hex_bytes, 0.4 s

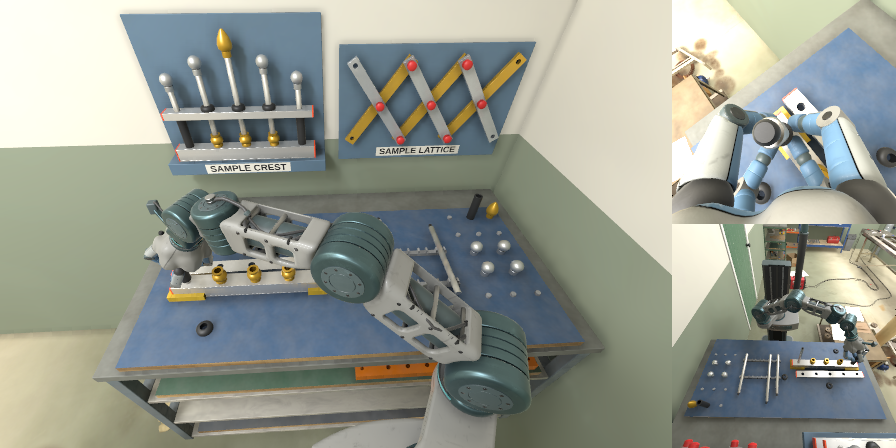R -370 552 458, -49 82 28, 87 44 22, 24, tips 0 -23 155, 20 0 156, 0 20 154, -21 0 155. Base. Head -4 43. Camera 683, 0 68 73, 100 0 0

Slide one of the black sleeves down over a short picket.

7D882E8607F980D806F268008008007F48007FC800811807800800800800800800800800
